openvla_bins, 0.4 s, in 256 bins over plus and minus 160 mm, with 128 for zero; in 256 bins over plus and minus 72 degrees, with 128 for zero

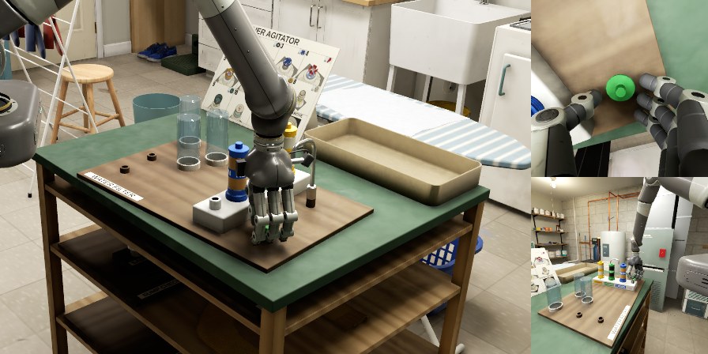R -4 100 1489, -6 91 41, 36 40 -84, 52, tips 0 -39 176, 30 36 178, 0 37 178, -30 36 178. Base. Camera 754, 5 -91 -41

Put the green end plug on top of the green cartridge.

128 133 130 128 128 128 87 128 128 128 128 128 128 128 128 128 128 128 128 128 128 128
